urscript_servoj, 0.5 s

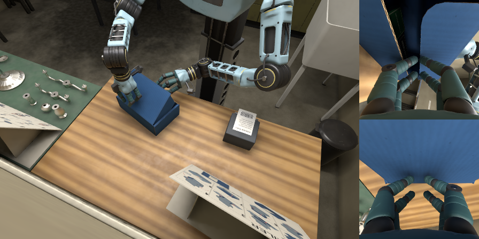R joints 49 6 -56 69 41 -97 -44, 509 -27 124, 0 0 -100, -3 100 0, 18, tips 18 -17 131, 19 17 131, -19 17 131, -19 -17 131. L joints 31 37 -105 110 -63 -64 -65, 368 8 109, 86 -45 -23, 26 1 97, 2, tips 18 8 130, 19 -10 131, -19 -10 131, -19 10 131. Torso joints 791. Base. Camera 757 475 776, -40 -36 -84, -67 74 0
servoj([0.8524, 0.0980, -0.9692, 1.2103, 0.7188, -1.6876, -0.7683]) # right
rq_move(213) # right
set_thumb([0.018, -0.017, 0.131]) # right
set_index([0.019, 0.017, 0.131]) # right
set_middle([-0.019, 0.017, 0.131]) # right
set_ring([-0.019, -0.017, 0.131]) # right
servoj([0.5392, 0.6494, -1.8350, 1.9192, -1.0946, -1.1165, -1.1398]) # left
rq_move(251) # left
set_thumb([0.018, 0.008, 0.130]) # left
set_index([0.019, -0.010, 0.131]) # left
set_middle([-0.019, -0.010, 0.131]) # left
set_ring([-0.019, 0.010, 0.131]) # left
set_torso([0.791])
set_base([0.000, 0.000, 0.0000])

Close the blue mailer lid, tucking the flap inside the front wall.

servoj([0.8258, 0.1086, -0.9795, 1.2284, 0.7104, -1.6742, -0.7612]) # right
rq_move(210) # right
set_thumb([0.019, -0.020, 0.131]) # right
servoj([0.5274, 0.6500, -1.8407, 1.9257, -1.1041, -1.1276, -1.1440]) # left
rq_move(245) # left
set_thumb([0.018, 0.011, 0.131]) # left
set_ring([-0.019, 0.009, 0.131]) # left
